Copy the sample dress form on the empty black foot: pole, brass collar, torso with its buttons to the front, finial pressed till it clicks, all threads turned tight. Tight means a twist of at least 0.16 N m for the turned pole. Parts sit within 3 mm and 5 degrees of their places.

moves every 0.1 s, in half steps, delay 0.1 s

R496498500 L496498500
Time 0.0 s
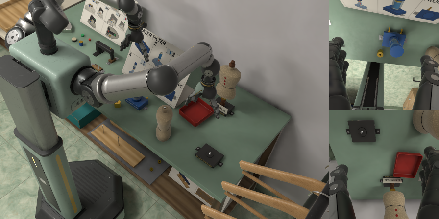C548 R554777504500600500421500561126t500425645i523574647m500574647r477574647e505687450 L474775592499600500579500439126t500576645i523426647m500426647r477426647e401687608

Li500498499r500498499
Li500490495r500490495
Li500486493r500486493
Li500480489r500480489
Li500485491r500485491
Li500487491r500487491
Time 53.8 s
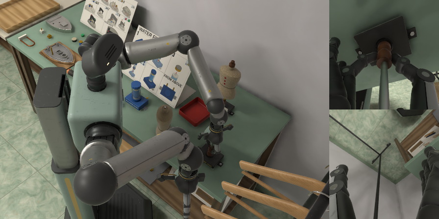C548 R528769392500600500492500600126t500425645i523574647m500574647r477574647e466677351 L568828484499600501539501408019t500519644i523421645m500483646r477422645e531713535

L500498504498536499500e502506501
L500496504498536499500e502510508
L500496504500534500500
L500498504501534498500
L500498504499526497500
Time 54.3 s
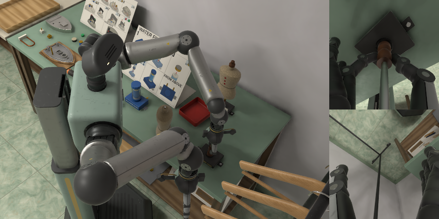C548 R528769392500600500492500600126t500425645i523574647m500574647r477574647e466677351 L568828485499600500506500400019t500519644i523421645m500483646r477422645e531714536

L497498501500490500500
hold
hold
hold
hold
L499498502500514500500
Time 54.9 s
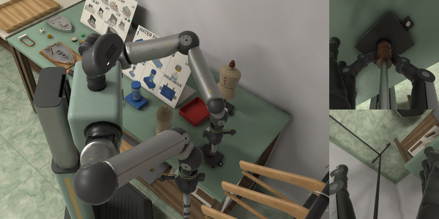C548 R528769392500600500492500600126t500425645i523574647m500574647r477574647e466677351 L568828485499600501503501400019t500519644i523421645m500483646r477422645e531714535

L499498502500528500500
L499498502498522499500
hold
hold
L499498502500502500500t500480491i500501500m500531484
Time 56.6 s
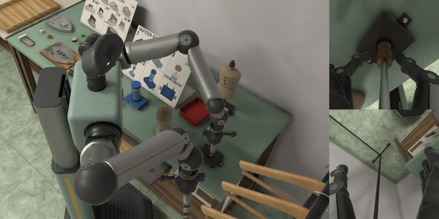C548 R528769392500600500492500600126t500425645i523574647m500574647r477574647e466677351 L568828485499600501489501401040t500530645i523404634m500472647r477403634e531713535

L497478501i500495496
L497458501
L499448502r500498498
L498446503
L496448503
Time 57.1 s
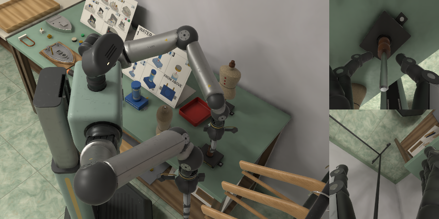C548 R528769392500600500492500600126t500425645i523574647m500574647r477574647e466677351 L568820485499600501489501401040t500530645i523397629m500472647r477399631e530708536

L497448501
L499448502
L497448501499498502500
L496448503501484503500
L497448505500466504500
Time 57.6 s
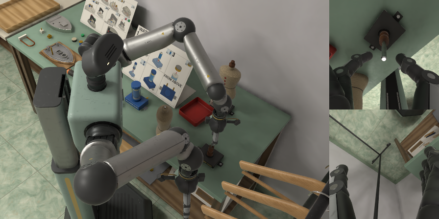C548 R528769392500600500492500600126t500425645i523574647m500574647r477574647e466677351 L568806484499600500491500400040t500530645i523397629m500472647r477399631e526700538

L495450509500446509500
L491452516499430511500
L485462526496422511500
L479470537494420510500e492506560
L475478544494422510500
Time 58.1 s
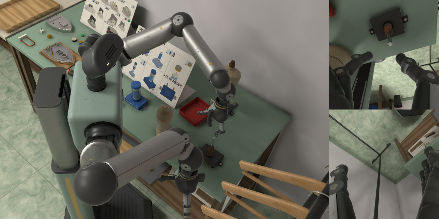C548 R528769392500600500492500600126t500425645i523574647m500574647r477574647e466677351 L566794488492600496548500412040t500530645i523397629m500472647r477399631e524698544

L475480545492424509500
L472484546491422508500
L472486546490422506500
L472486546488422505500
L472486546489422503500e454522589
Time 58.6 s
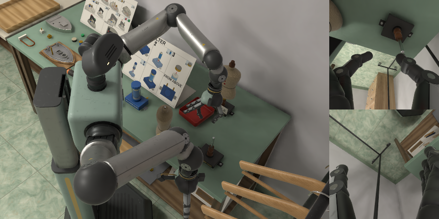C548 R528769392500600500492500600126t500425645i523574647m500574647r477574647e466677351 L559789500493598481594500467040t500530645i523397629m500472647r477399631e518703568

L472484546489422503500
L471484543488422500500
L469486542489424499500
L470484541489424496500
L475486536491438495500e448510547
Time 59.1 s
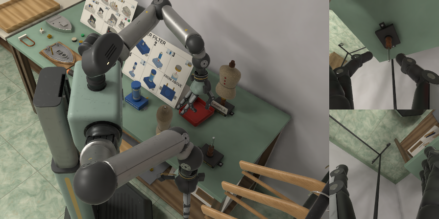C548 R528769392500600500492500600126t500425645i523574647m500574647r477574647e466677351 L552786511511595472592501539040t500530645i523397629m500472647r477399631e504709591

L479490529495456497500
L488494516498476499500
hold
hold
L498498499
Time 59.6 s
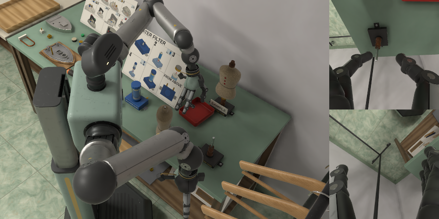C548 R528769392500600500492500600126t500425645i523574647m500574647r477574647e466677351 L549784517521594474578500563040t500530645i523397629m500472647r477399631e495711598

hold
hold
L496498500
hold
hold
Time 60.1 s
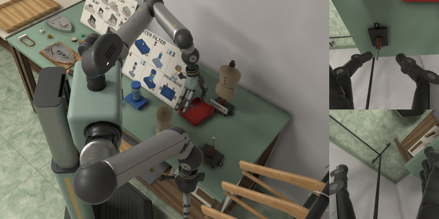C548 R528769392500600500492500600126t500425645i523574647m500574647r477574647e466677351 L549784517521594474578500563040t500530645i523397629m500472647r477399631e495711598

hold
B499500502
B497499510
L496498500 B494499521
B490498532
B487497542
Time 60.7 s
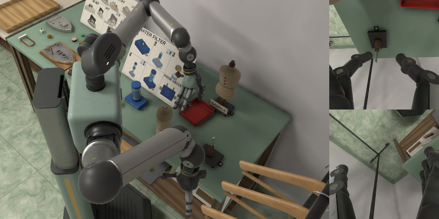C548 R530769396500600500488500599126t500425645i523574647m500574647r477574647e469677351 L545784521522594475575500566040t500530645i523397629m500472647r477399631e490711600

B485496552
B483496560
B480495567
B478495572
B477494577
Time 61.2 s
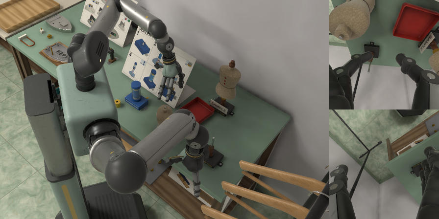C548 R534769415500600500467500594126t500425645i523574647m500574647r477574647e483677357 L523784540527594480559500581040t500530645i523397629m500472647r477399631e455711605

B477494579
B477494580
B477494578
B478494576
B479495572
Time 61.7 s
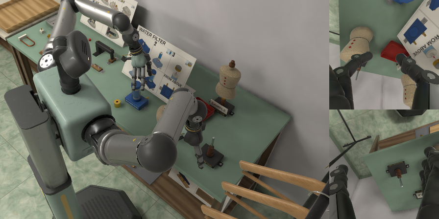C548 R534769441500600500441500581126t500425645i523574647m500574647r477574647e502677372 L487784558532594489533500594040t500530645i523397629m500472647r477399631e403711600

B481495566
B482496560
B485497551
B488497541
B491498532
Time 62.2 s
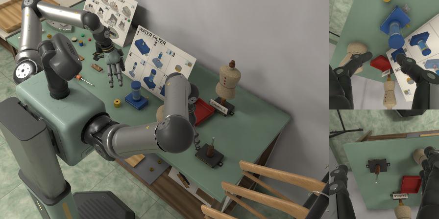C548 R529769460500600500424500565126t500425645i523574647m500574647r477574647e514677387 L457784563534594496511500599040t500530645i523397629m500472647r477399631e363711585

B494499521
B497499510
hold
hold
hold
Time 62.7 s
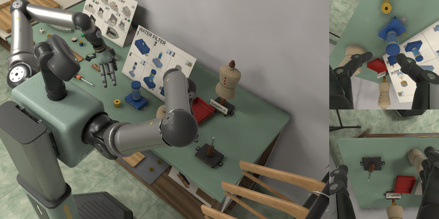C548 R528769465500600500421500561126t500425645i523574647m500574647r477574647e517677392 L450784564534594498506500600040t500530645i523397629m500472647r477399631e353711579

hold
L495518502t500501500m500499500
L493544505t500503500m500496500
L494570506
L496588503
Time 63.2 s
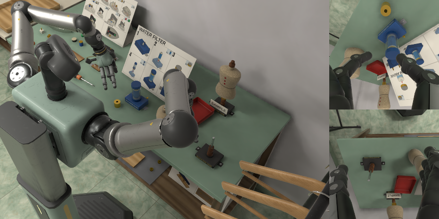C548 R527769465500600500421500561126t500425645i523574647m500574647r477574647e517677391 L449790564534594498506500600043t500531645i523397629m500470647r477399631e353713579

L497594501e512542511
L498596499t500501500e512542511
L498594499501498498500e513544510
L498594499
L498590499
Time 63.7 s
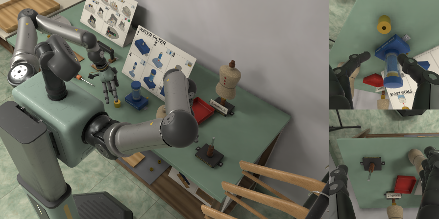C548 R528769465500600500421500561126t500425645i523574647m500574647r477574647e517677391 L449814565533594498505500600047t500533645i523397629m500468647r477399631e356725583

L498582499
L498568499
L498556499
L499542497
L498528499
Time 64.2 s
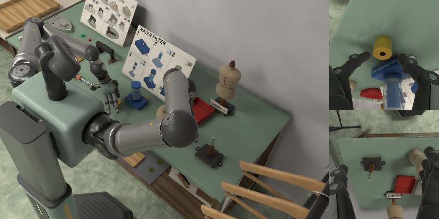C548 R528769465500600500421500561126t500425645i523574647m500574647r477574647e517677391 L449836565534594498505500600047t500533645i523397629m500468647r477399631e359736584

L498514499
L498504499
hold
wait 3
L500498500
hold
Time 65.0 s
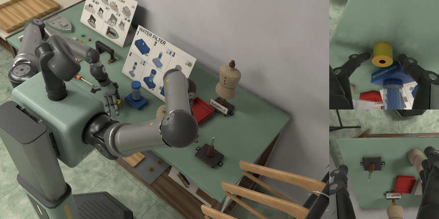C548 R528769465500600500421500561126t500425645i523574647m500574647r477574647e517677391 L449839565534594498505500600047t500533645i523397629m500468647r477399631e359739584

hold
hold
L497500496
L495500493
hold
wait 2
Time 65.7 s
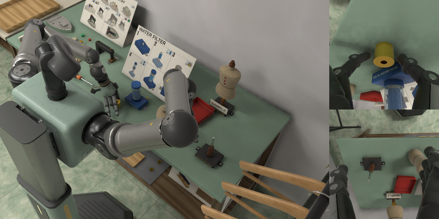C548 R528769465500600500421500561126t500425645i523574647m500574647r477574647e517677391 L449839564534594498505500600047t500533645i523397629m500468647r477399631e359739584

Lt500497500m500504500r500498498
Lt500493500m500507500
Lt500490500m500510500
hold
Lt500493498i500501501m500511497r500499499
Lt500484495i500504503m500525490r500501501
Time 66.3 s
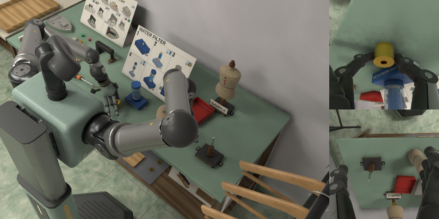C548 R528769465500600500421500561126t500425645i523574647m500574647r477574647e517677391 L449839564534594498505500600029t500524645i523398629m500477647r477400631e359739584

Lt500476489i500507505m500537480r500504503
Lt500474488i500506505m500538479r500506505
L498486499t500473488i500506505m500539479r500507505e503484502
L499464497i500507505r500507505e502476501
L499438497r500506504e492468498
L497414498500502500500i500507504r500506504e484458496
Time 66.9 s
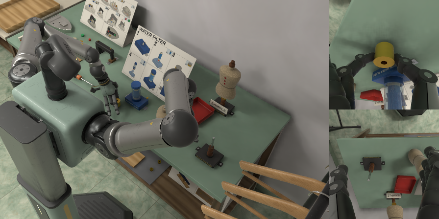C548 R528769465500600500421500561126t500425645i523574647m500574647r477574647e517677391 L449837564534594498505500600026t500523644i523405636m500479646r477407637e359736584

L498392499500504500500i500507504r500505503e488446493
L498380499500508500500i500507504r500504502e483438490
L502374497500510500500i500507504r500503502
L509372492500510500500i500506503r500503502
L530384483502510501500
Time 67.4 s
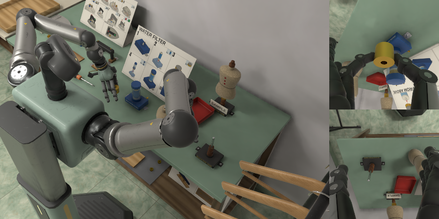C548 R527769465500600500421500561126t500425645i523574647m500574647r477574647e517677391 L449811564534594497509500600026t500522644i523416642m500479646r477415642e354723582

L562404468501510503500i500503501r500501500
L589430456499508502500e599446496
L606454447500510500500e615456491
L609472444500510500500r500502501e620470487
L610482443500510500500e622480479
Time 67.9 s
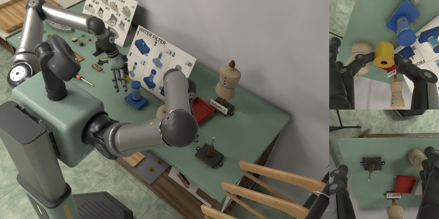C548 R528769465500600500421500561126t500425645i523574647m500574647r477574647e517677391 L464787557533594494518500598026t500522644i523422645m500479646r477417643e373708580

L608488443498508499500r500504502e617486472
L610488443499510497500e615490464
L610486443501510498500e612492455
L608488443501508498500e608496446
L609488444501508498500e606498438
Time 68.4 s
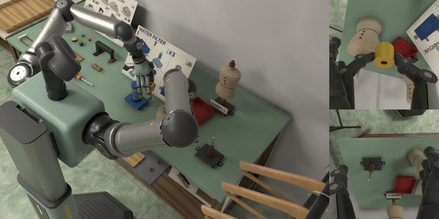C548 R528769465500600500421500561126t500425645i523574647m500574647r477574647e517677391 L498783540532594491528500596026t500522644i523422645m500479646r477420645e405704571

L609490444501510498500e602500429
L603492448501510498500e596504423
L594498452499510497500e585508422
L571510464499508497500
L540526481501506498500
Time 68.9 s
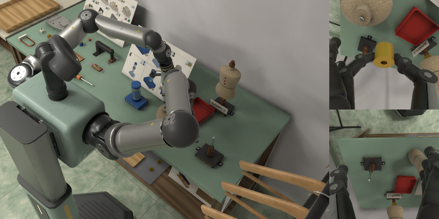C548 R528769464500600500421500561126t500425645i523574647m500574647r477574647e517677391 L527781525531594488536500593026t500522644i523422645m500479646r477421645e432704551

L517526491
L503512499
hold
L496496500
hold
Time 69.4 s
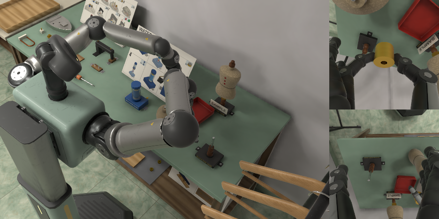C548 R528769465500600500421500561126t500425645i523574647m500574647r477574647e517677391 L534786523531594487539500592026t500522644i523422645m500479646r477421645e437708546

hold
hold
L495498502
hold
hold
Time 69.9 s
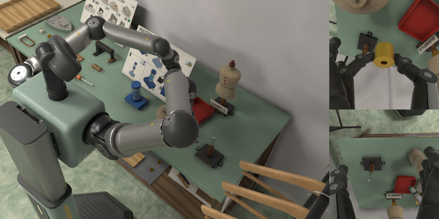C548 R528769465500600500421500561126t500425645i523574647m500574647r477574647e517677391 L534786522531594487539500592026t500522644i523422645m500479646r477421645e437708547

hold
B502500496
L496496500 B506501485
B513503469
B520504454
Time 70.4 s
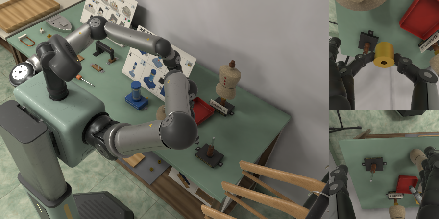C548 R529769462500600500423500564126t500425645i523574647m500574647r477574647e516677390 L536786520531594486542500591026t500522644i523422645m500479646r477421645e440708547

B525504443
B528504435
B530505430
B530505430
B527504436
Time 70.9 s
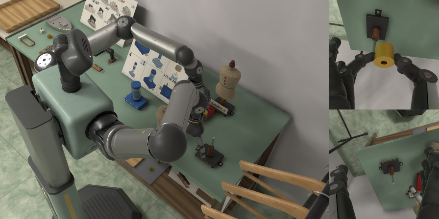C548 R537769447500600500439500580126t500425645i523574647m500574647r477574647e508677380 L557787501526594479562500579026t500522644i523422645m500479646r477421645e467708549

B524503445
B518503458
B512502472
B504501488
hold
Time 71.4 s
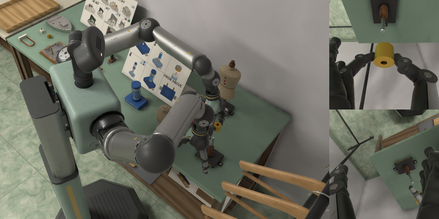C548 R540769434500600500453500588126t500425645i523574647m500574647r477574647e500677372 L569787485523594476573500568026t500522644i523422645m500479646r477421645e491708547

hold
hold
hold
hold
hold
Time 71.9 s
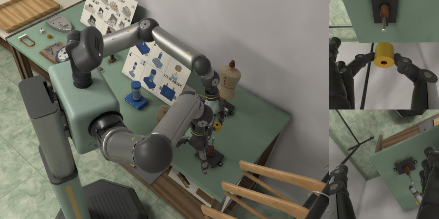C548 R540769434500600500453500588126t500425645i523574647m500574647r477574647e500677372 L569786485523594476573500568026t500522644i523422645m500479646r477421645e491708547

hold
hold
L495514502
L496532500
L496540500
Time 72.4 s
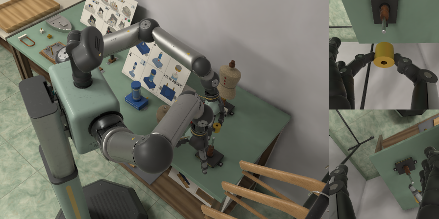C548 R539769434500600500453500588126t500425645i523574647m500574647r477574647e500677372 L568787485523594476573500568026t500522644i523422645m500479646r477421645e491708547

L496536500
L495530502498500499500
L493522501
L495512502
L495504502500502500500
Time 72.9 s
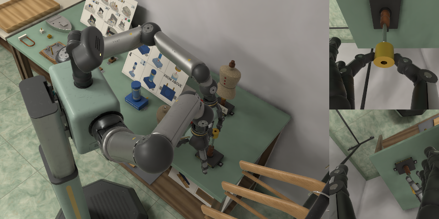C548 R540769434500600500453500588126t500425645i523574647m500574647r477574647e500677372 L568798485523594475573500568026t500522644i523422645m500479646r477421645e493714549

hold
L497496501
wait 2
L496500500
L497506498
L498508499
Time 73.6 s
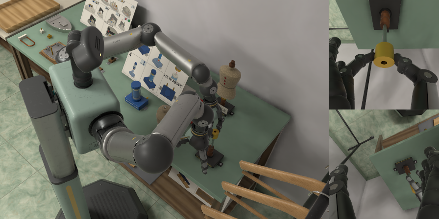C548 R540769434500600500453500588126t500425645i523574647m500574647r477574647e500677372 L568798485523594475574500567025t500522644i523422645m500479646r477421645e493715549

L497508501
L497506501
L496506503
L496506503
L497506501
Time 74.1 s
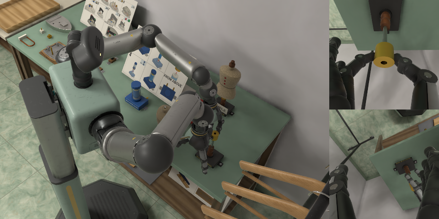C548 R540769434500600500453500588126t500425645i523574647m500574647r477574647e500677372 L568801484523594475574500567025t500522644i523422645m500479646r477421645e493716548

L497502501
hold
hold
L497512501t500476490i500501500m500536482r500501500
L497528501t500481493m500529488
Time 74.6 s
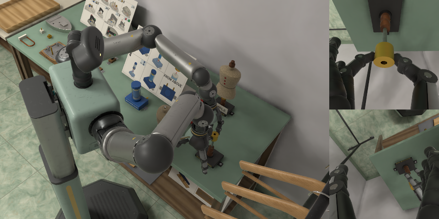C548 R540769434500600500453500588126t500425645i523574647m500574647r477574647e500677372 L568802484523594475574500567025t500522644i523422645m500479646r477421645e494717548

L497534501t500485495m500524491r500502500
L497534501t500487496m500520493
L497532501t500490497m500518494
L497532501t500491497m500515495
L497530501t500492498m500514496
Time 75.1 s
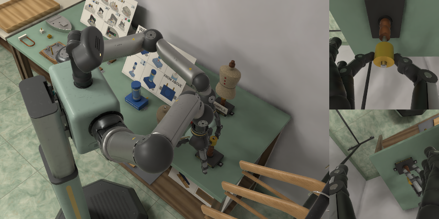C548 R540769434500600500453500588126t500425645i523574647m500574647r477574647e500677372 L568812485523594475574500567027t500523644i523423645m500479646r477423645e495723548

L497526501t500493498m500512496r500499500
L497518501
L497512501t500494498m500511497
L497506501m500510497
Li500499500
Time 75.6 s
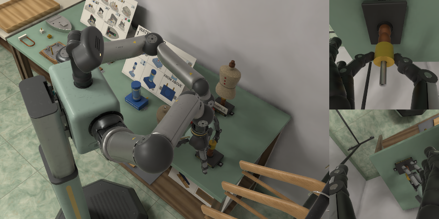C548 R540769434500600500453500588126t500425645i523574647m500574647r477574647e500677372 L568818485523594475574500567028t500523644i523423645m500478647r477422645e495727548

Lt500494499
hold
L497500501t500496499m500507498
Lt500498499m500503499
Lt500500499m500499500
Lt500501500
Lt500501500
Lt500501500m500499500
Lt500504500m500497500
Lt500507500i500492496m500494500r500492496
Lt500505500i500484491r500484491
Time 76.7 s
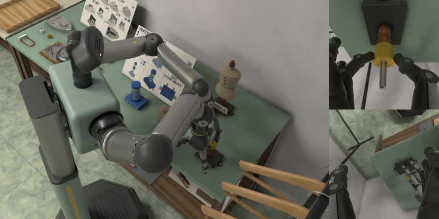C548 R540769434500600500453500588126t500425645i523574647m500574647r477574647e500677372 L568819485523594475574500567033t500526644i523422645m500475647r477422645e495727548

Li500483490m500497500r500483490
L497494501i500485490r500485490
L497476501i500490492r500490492
L497454501i500493495r500493495
L496426500e493454496
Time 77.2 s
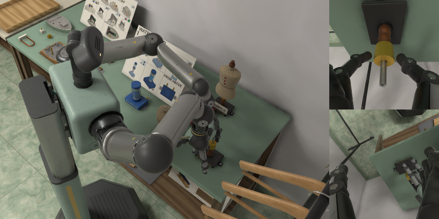C548 R540769434500600500453500588126t500425645i523574647m500574647r477574647e500677372 L568817484523594475574500567042t500531644i523402633m500471647r477402633e495726548

L492408502e488442500
L472408517500506500500i500499499r500499499
L448422531498514499500
L427450548498522499500
L411474560498528499500
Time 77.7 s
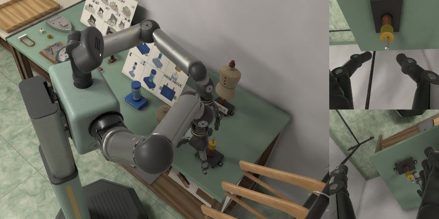C548 R540769434500600500453500588126t500425645i523574647m500574647r477574647e500677372 L563796487522594473577500564042t500531644i523398630m500471647r477398629e490712555

L404486561498530499500
L404488561497530501500e441486588
L404488561497532501500e436486581
L402488560497532501500e433490579
L405488559497532501500e432494572
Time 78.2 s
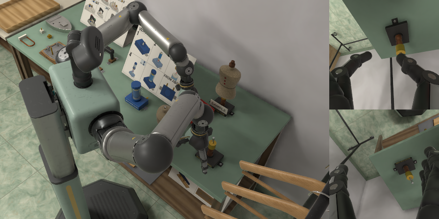C548 R540769434500600500453500588126t500425645i523574647m500574647r477574647e500677372 L538791503515593466591500541042t500531644i523398629m500471647r477398629e475707580

L411490556497532501500e433496561
L424492549497532501500e440498549
L436492540497530501500e453498535
L453494531497524501500e467500523
L467496523497518501500e476498514
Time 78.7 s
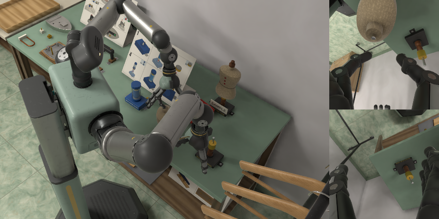C548 R540769434500600500453500588126t500425645i523574647m500574647r477574647e500677372 L517788517506592461599500513042t500531644i523398629m500471647r477397629e458706596

L480498512499510502500
hold
hold
hold
hold
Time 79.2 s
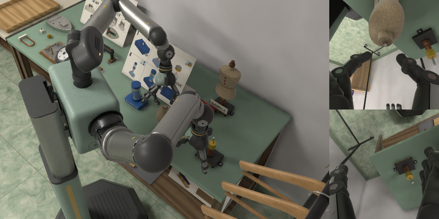C548 R540769434500600500453500588126t500425645i523574647m500574647r477574647e500677372 L512788520502591459600500505042t500531644i523398629m500471647r477397629e454706598

L497514501
L497530501
L497538501
L499536502
L500530500
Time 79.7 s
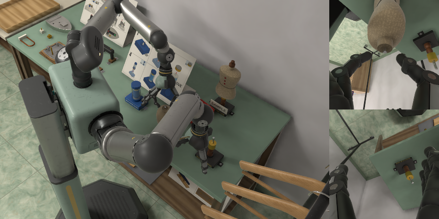C548 R540769434500600500453500588126t500425645i523574647m500574647r477574647e500677372 L512793520501591459600501505042t500531644i523398629m500471647r477397629e456708598

L498524499
L497514501
hold
hold
hold
